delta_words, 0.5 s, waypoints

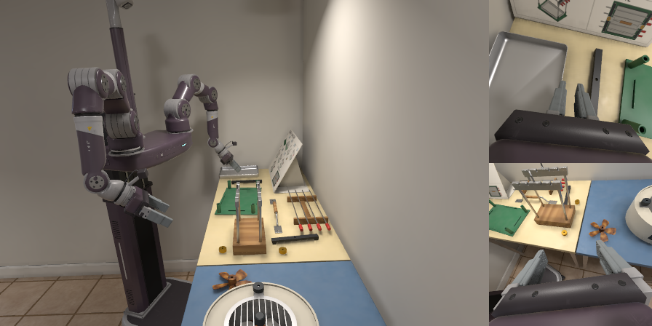R -271 416 824, 72 64 26, 34 1 -94, 94. L -67 562 1667, 62 79 0, 0 0 -100, 20. Base. Camera 631, -2 30 95, 100 5 0

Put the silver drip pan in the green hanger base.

R right 0 L left 12 away 24 tipaway 0 B500500500
